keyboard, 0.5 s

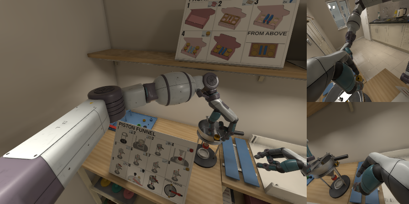R 491 521 330, -68 65 34, 46 0 89, 10, tips 21 37 153, 23 80 154, 8 54 93. L 304 427 399, -13 97 -23, -83 2 56, 14, tips 22 -33 154, 23 -82 155, 9 -54 89. Base. Camera 695, 0 52 85, 100 0 0

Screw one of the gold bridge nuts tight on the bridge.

L> a1 r1 w2 q39 x1 thumb -1 -1 0 index 0 0 -1 middle 0 1 2
